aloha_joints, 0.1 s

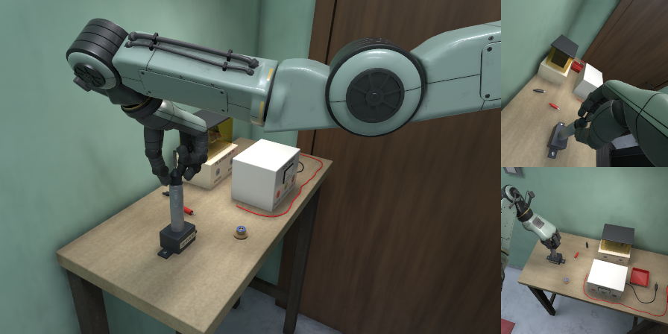R joints -19 65 32 -35 -112 109, 766 116 171, 0 0 -100, -16 -99 0, 24, tips 19 35 148, 31 77 150, 8 78 150, -13 48 79. Torso joints 667. Camera 359 542 484, 44 -77 -45, -85 -52 6
[-0.338, 1.139, 0.552, -0.612, -1.962, 1.909, 0.21, 0.019, 0.035, 0.148, 0.031, 0.077, 0.150, 0.008, 0.078, 0.150, -0.013, 0.048, 0.079, 0.667]

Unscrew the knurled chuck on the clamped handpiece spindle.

[-0.339, 1.124, 0.584, -0.620, -1.967, 1.884, 0.14, 0.019, 0.039, 0.148, 0.031, 0.073, 0.150, 0.008, 0.073, 0.150, -0.013, 0.048, 0.079, 0.667]
